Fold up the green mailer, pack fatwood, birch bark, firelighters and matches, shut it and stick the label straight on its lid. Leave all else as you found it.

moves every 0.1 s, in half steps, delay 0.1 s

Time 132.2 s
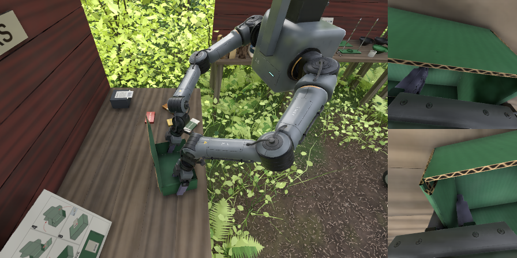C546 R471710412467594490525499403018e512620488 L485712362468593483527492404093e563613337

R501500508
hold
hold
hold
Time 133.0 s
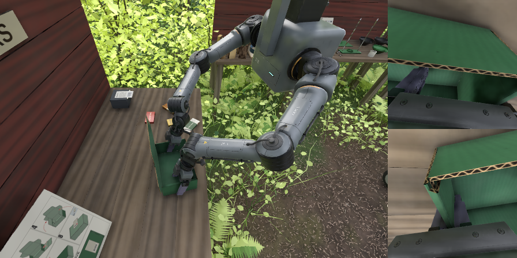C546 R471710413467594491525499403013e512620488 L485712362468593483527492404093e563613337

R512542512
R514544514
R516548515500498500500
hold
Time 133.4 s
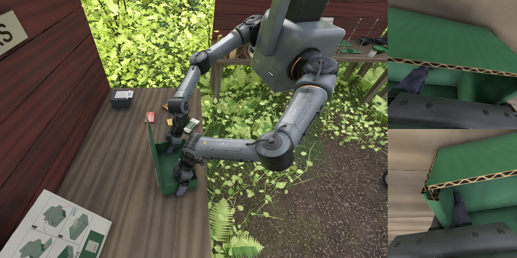C546 R471712413468594491525500403014e513621487 L485712362468593484527492404093e564613337

hold
hold
R509504507500500500500
hold
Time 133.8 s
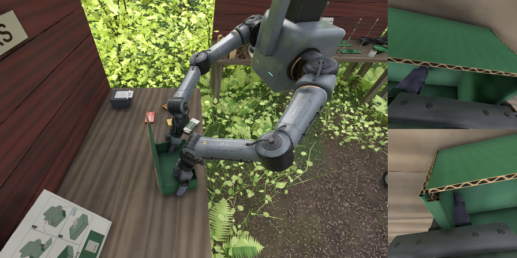C546 R471713413469595492525500403014e513621487 L485712362468593484526492404093e563613337

hold
hold
R505502505500500500500
hold
hold
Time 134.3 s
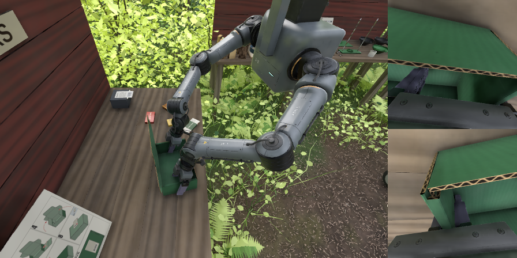C546 R472713413470595492524500403014e513621486 L485712362468593483527492404093e563613337

hold
R503502505500500500522
hold
hold
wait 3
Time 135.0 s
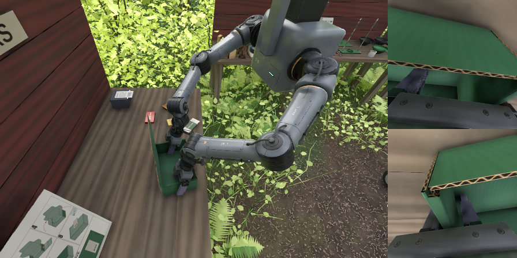C546 R472712413470595492524500403036e513621486 L485712362468593483527492404093e563613337

R503506505500500502500 L512526500
R503512505497498506500 L510518500
R503516505 L508510499
R501506504500498502500 L506502501
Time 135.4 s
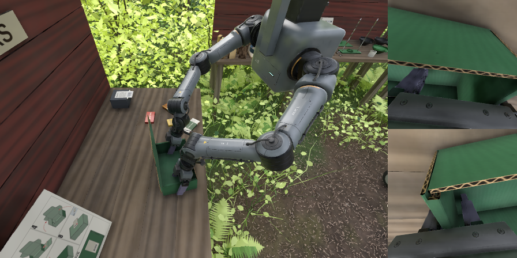C546 R471713413468594491525499403036e513621487 L485712362469593483527491404094e563613337

R497496504 L504496501
R498494502
R498498500500500502500
hold
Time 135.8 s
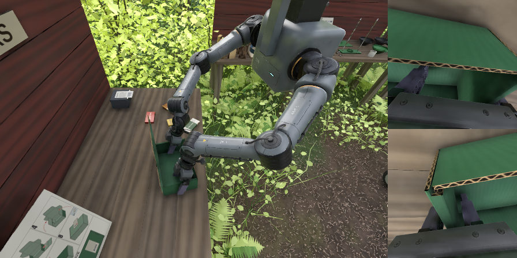C546 R471712414467594491525500403036e513621487 L486712362470593481527489404094e562613338

hold
hold
hold
R498502498 L498500500
L496500499
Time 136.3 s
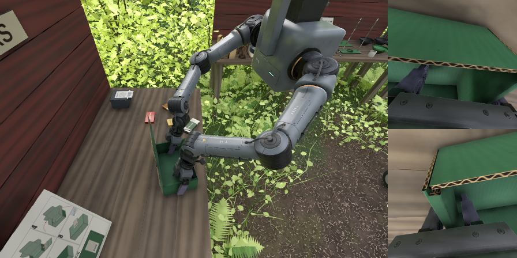C546 R471712413467594491525500403036e513621487 L486712362470593480527488404094e562613338

R498500498
hold
hold
hold
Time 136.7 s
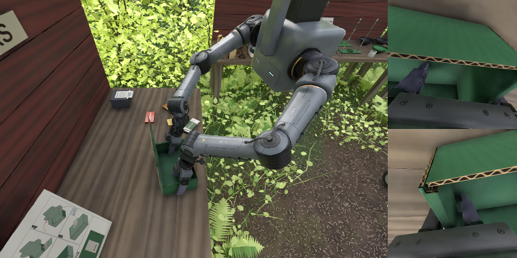C546 R471712413467594491525500403036e513621487 L485712362470593480527488404094e562613338

R500488500 L500458500
R500472500 L500418500
R498466498 L498402498
R498468500 L503406494e505454483
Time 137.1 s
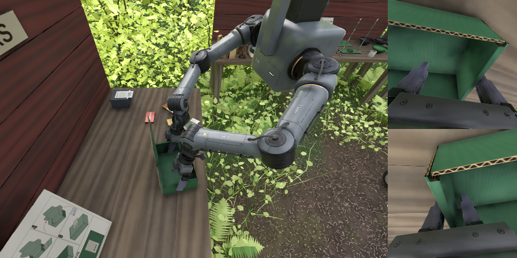C546 R471707413467594491525500403036e511619488 L485697362469593480527489404094e563607335

R500468500 L517422480e518454475
R502468500 L532440463
R502470498 L547456445
R500470500 L555466434
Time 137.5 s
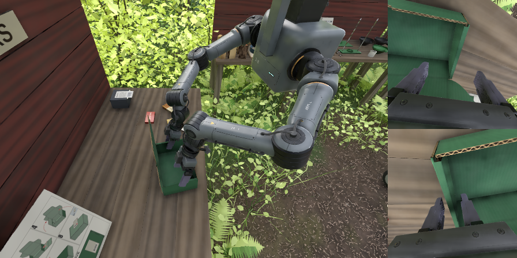C546 R471699413467594491526499403036e510616489 L492683354470593480527488404094e571599328

R500468502 L558470430
R500468500 L560470431
R500468500 L560470429
R500468498e494480501 L558470428
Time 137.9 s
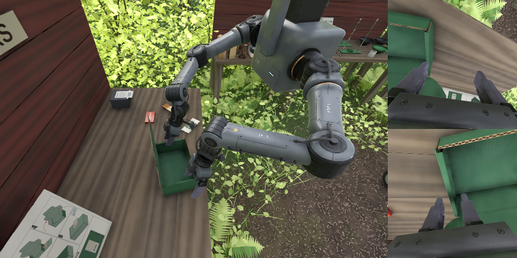C546 R471692413467594491525500403036e508613490 L505676338470593480527488404094e590595319

R500468500e494480499 L558470430
R500470502e494482499 L553472435
R500484500 L533484461
R500496500
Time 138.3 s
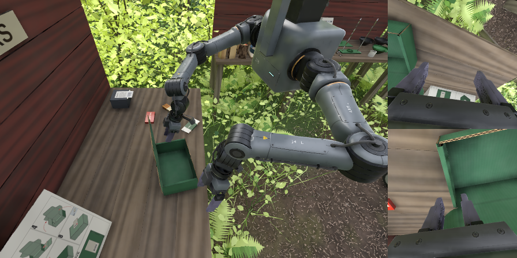C546 R471686413467594491525499403036e507609490 L516670325470593480527489404094e605592316

L500500500
hold
hold
hold
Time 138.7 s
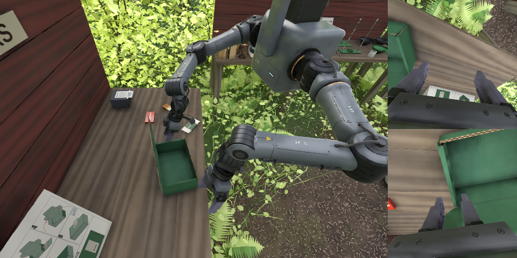C546 R471686413467594491525500403036e507609490 L516670325470593480527488404094e605592316

R500500500
hold
R500500498
hold
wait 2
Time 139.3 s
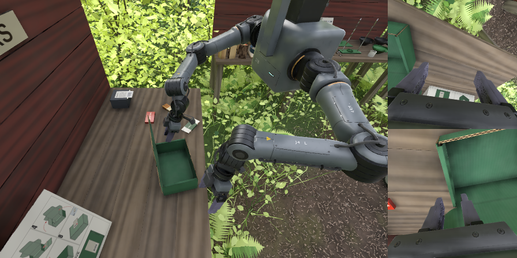C546 R471686413467594491525500403036e507609490 L516670325470593480527488404094e605592316

B500500504
B500500515
B500500530
B500500545
B500499557
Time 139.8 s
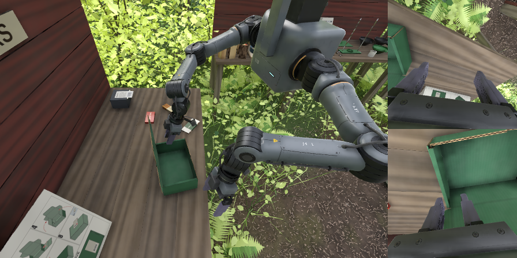C546 R474686404468594489532500405036e505609481 L525670320471593478533488406094e617592316

B500499564
B500500568
B500500567
B500500562
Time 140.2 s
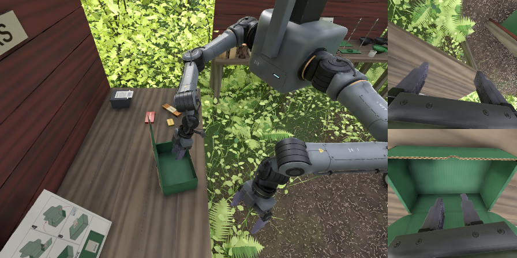C546 R489686379471594483550500413036e503609460 L555670306476593473551488415094e647592321

B500500553
B501500542
B501500527
B500500512
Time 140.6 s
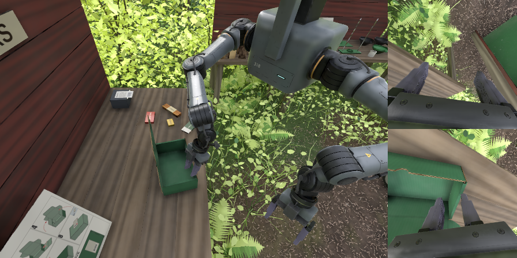C546 R503686361474594479563500422036e505609445 L580670300480593470563488423094e666592328

hold
hold
hold
hold
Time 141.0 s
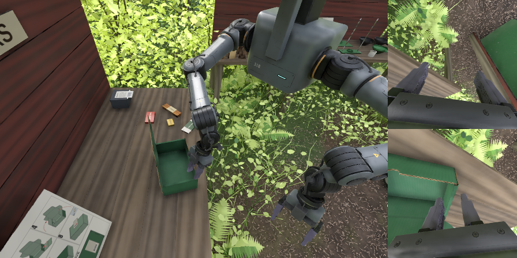C546 R504686360474594478563500423036e505609445 L581670300481593470564489424094e666592328

L500500500
hold
hold
hold
R489502543502484500503
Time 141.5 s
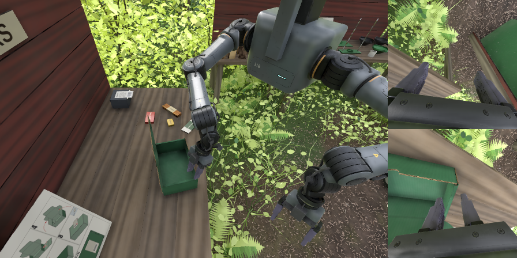C546 R504686360474594478563500423036e505609445 L581670299481593469564488424094e666592328

R476506587502468500506
R467510608504462501500
R471508607504462499509
R474508601504462499500e442496612
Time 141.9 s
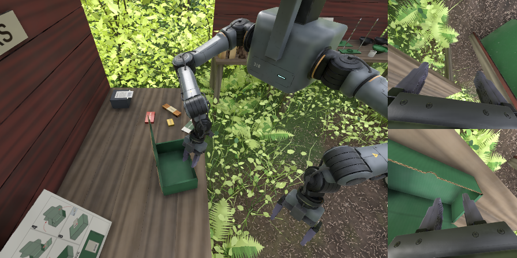C546 R498687381480595474582501442045e489612468 L581670300481593470564489424094e666592328

R474508601504462499503
R471508605504462501500
R471508603504462501503
R473508603504462499500
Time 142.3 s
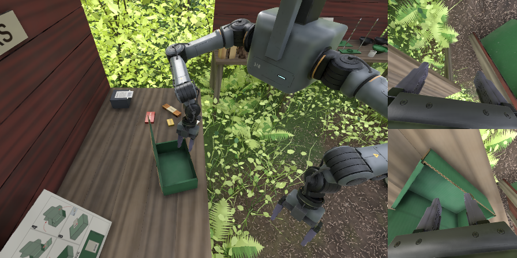C546 R492689404488595472595503469051e481610493 L581670300481593470564489424094e666592328

R474508601504464499503
R474506601504464499500e495478607
R473506603504462501503
R471508603502462500500
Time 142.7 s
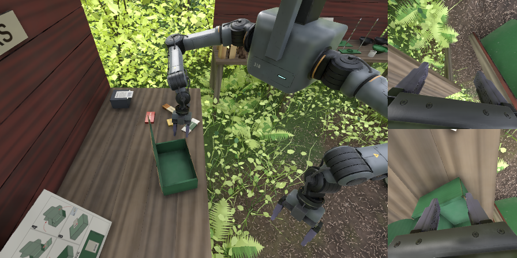C546 R486690427496596472600503497057e480607517 L581670299481593470564489424094e666592328

R473508603504462499503
R473508603504462501500
R472508601504462501503
R473508603504464499500
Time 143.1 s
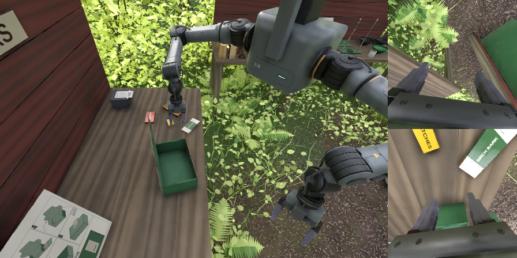C546 R480692450504597475596503526063e485602537 L581670299481593470564489424094e666592328

R471506605504464499503
R471508605504462501500
R473508603504462501500
R473508603504462501500
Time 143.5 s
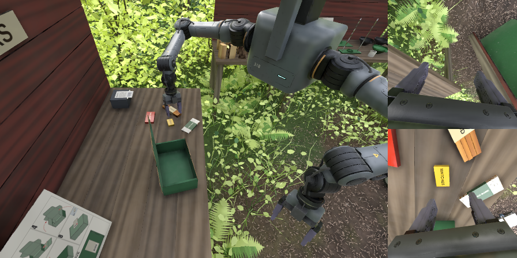C546 R474694473510597480585502552066e491598551 L581670300481593470564489424094e666592328

R471506603502462500505
R471506605504462501500
R474506597504464501500
R485504558502478500500
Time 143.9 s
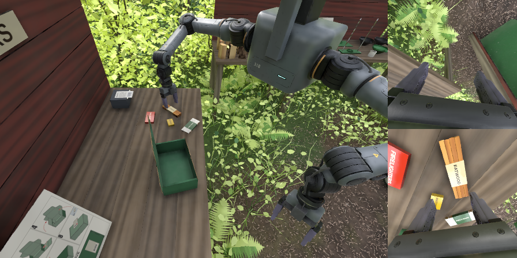C546 R468695496515598485567501574071e497595559 L581670300481593470564489424094e666592328

R495502519
hold
hold
hold
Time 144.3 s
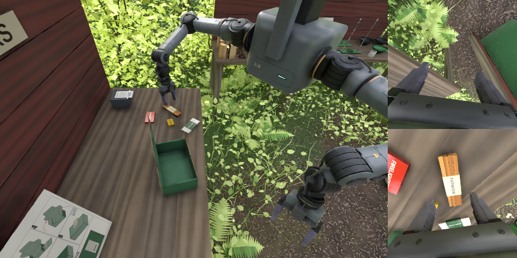C546 R468696499516598486565500576071e498594560 L581670299481593469564488424094e666592328

hold
R498500498
hold
R498498500
hold
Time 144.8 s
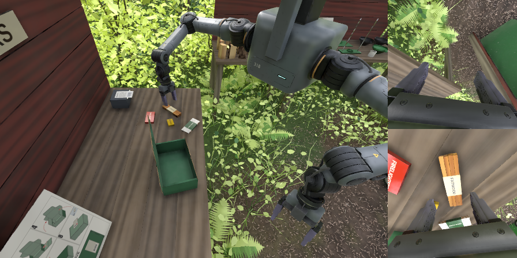C546 R468695498516598486565500576071e497595560 L581670299481593469564488424094e666592328

hold
hold
R500534502500502500497
R501566506500506500500
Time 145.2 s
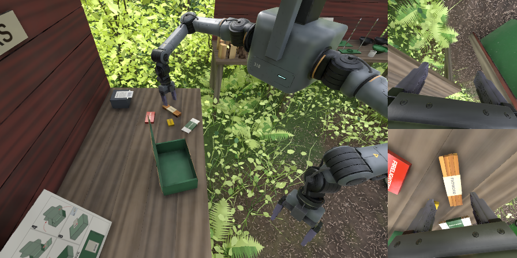C546 R467698499515598486565500576071e497595559 L581670300481593470564488424094e666592328

R503568505
R502556502500502500500e487512482
R500546502
R498536500
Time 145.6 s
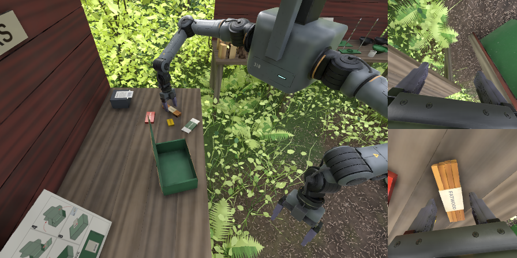C546 R467711499516598486567500574068e494599555 L581670299481593469564488424094e666592328

R502522500
hold
hold
R498500502500502500496
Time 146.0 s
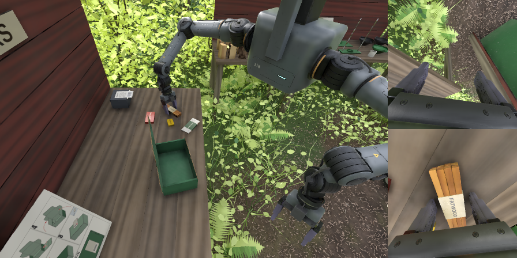C546 R468714499516598486567500574068e494600554 L581670299481593469564488424094e666592328

hold
R500500500
hold
hold
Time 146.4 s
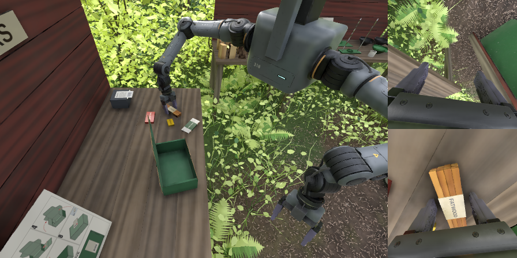C546 R468714499516598486568500574063e494600554 L581670299481593469564488424094e666592328

R500500500500500500496
hold
R500500500500500500496
hold
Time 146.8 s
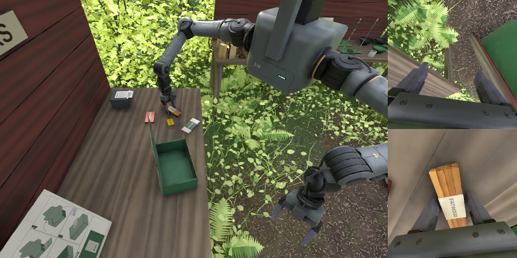C546 R468714499516598486568500574055e494600554 L581670299481593469564488424094e666592328

R500500500500500500496
hold
R500500500500500500496
hold
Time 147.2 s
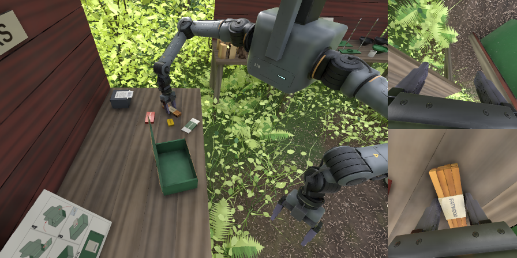C546 R468714499516598486568500574047e494600554 L581670299481593469564488424094e666592328

R500500500500500500496
hold
R500500500500500500496
hold
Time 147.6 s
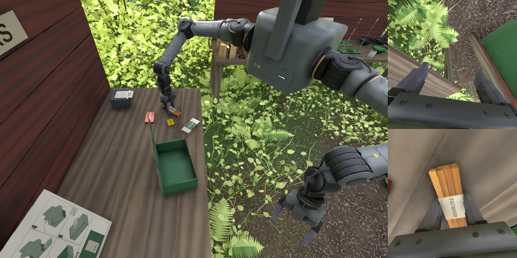C546 R468714499516598486568500574041e494600554 L581670299481593469564488424094e666592328

R500500500500500500496
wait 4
R501460494
R502424486
R504426462500504500500
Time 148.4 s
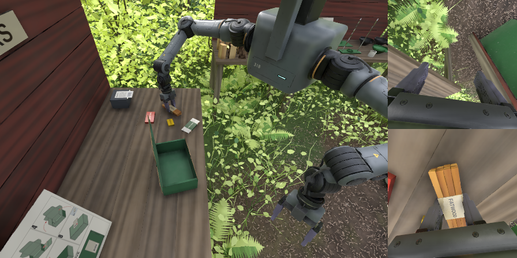C546 R468706498515598486568500574041e495597557 L581670299481593470564488424094e666592328

R508448435500510500500
R512466413500512500500
R513472405500512500500
R514474401500514500500
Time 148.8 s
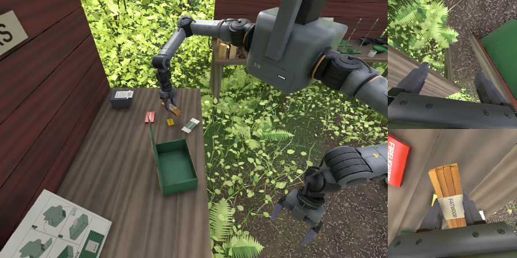C546 R470697480514598485574500568041e491598551 L581670299481593469564488424094e666592328

R513476403500514498500
R511476403500512498500e469506438
R511476403498512500500e470500434
R513476403500514500500e474504433
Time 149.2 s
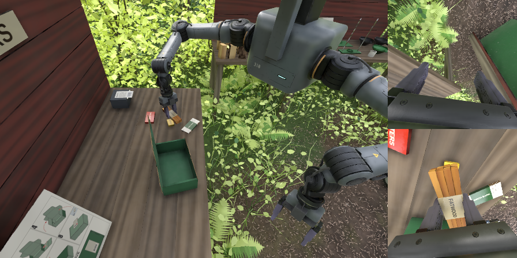C546 R473691459513598483580500560041e484599537 L581670299481593469564488424094e666592328

R513478403500514500500
R512482401500514500500
R512486401500514500500
R514492401500512500500
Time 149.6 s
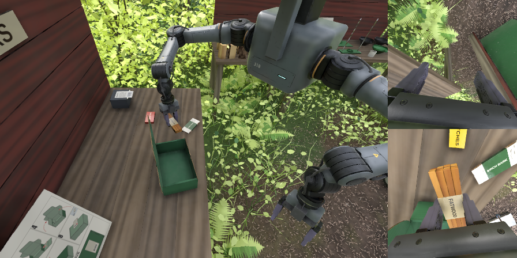C546 R476687437511598482586500550041e479602519 L581670299481593469564488424094e666592328

R514496401500512502500
R514500401500514502500
R514502401498514500500e502504409
R512502401498514500500
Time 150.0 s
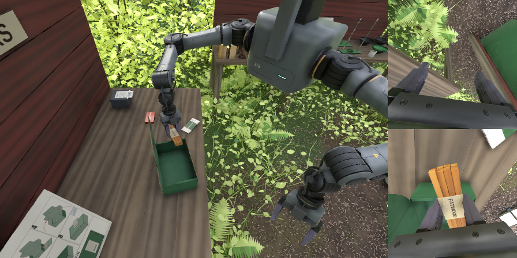C546 R479687414509598481591500541041e479604498 L581670299481593469564488424094e666592328

R512500401500514500500
R514500401500514500500
R514502401500512502500
R512502401500512502500
